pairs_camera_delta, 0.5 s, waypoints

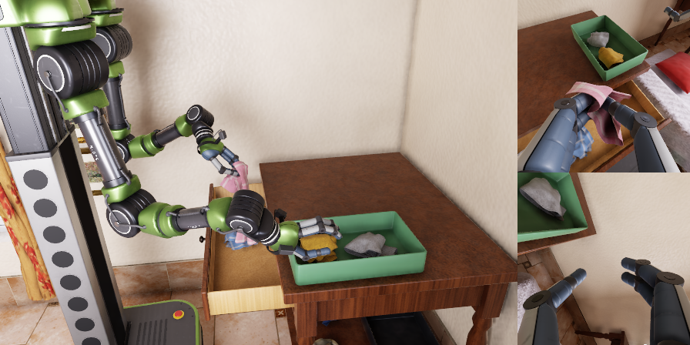R 170 166 936, 96 12 24, 24 -78 -58, 49, tips 0 -34 145, 12 33 147, -12 33 146. L -73 1 1283, 72 69 -1, -47 48 -74, 0, tips 0 1 143, 12 -3 147, -12 -5 148. Base. Camera 1542, -5 -90 -43

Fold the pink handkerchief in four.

R: position x=-15 y=-35 z=+108 rotation rx=+14.1 ry=-7.6 rz=-3.2 grip=+1 thumb thumb_x=+0 thumb_y=+0 thumb_z=+0 index index_x=+0 index_y=+0 index_z=+0 middle middle_x=+0 middle_y=+0 middle_z=+0 | L: position x=+9 y=-62 z=-9 rotation rx=+5.4 ry=+13.0 rz=-11.0 thumb thumb_x=+0 thumb_y=-25 thumb_z=-17 index index_x=+0 index_y=+25 index_z=-15 middle middle_x=+0 middle_y=+29 middle_z=-18
